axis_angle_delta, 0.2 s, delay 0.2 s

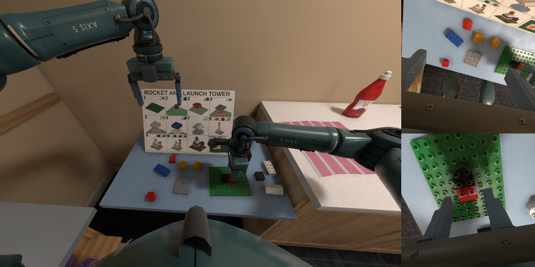R 398 -130 867, 0 0 -100, 100 -3 0, 42. L 499 115 1110, 0 0 -100, 0 -100 0, 110. Base. Head -2 42. Camera 113 -2 1315, 75 -2 -66, -3 -100 0

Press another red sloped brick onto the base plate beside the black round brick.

right position: 2.0 7.2 0.7; rotation: 0.02 0.17 -0.98 2.6
left position: 0.0 0.0 0.0
